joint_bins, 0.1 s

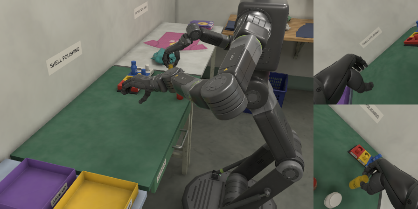R joints 4 39 -14 123 25 -74 24, 411 -251 912, 6 1 -100, 99 13 6, 19, tips 15 29 124, 21 63 125, 4 64 125, -12 59 122, -27 61 109. L joints 22 76 -52 130 -8 -38 80, 424 255 982, 47 -12 -87, -84 22 -49, 51, tips 15 -14 124, 21 -80 126, 4 -79 126, -12 -80 121, -28 -82 109. Torso joints 381. Base. Camera 11 1246 1553, 27 -83 -50, -95 -30 -1

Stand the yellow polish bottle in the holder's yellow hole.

138 126 126 124 130 123 127 13 128 128 128 128 128 128 128 128 128 128 128 128 128 128 128 128 128 128 128 128 128 128 135 128 128 128 128 128 128 128 128 128 128 128 128 128 128 128 128 128 128 128
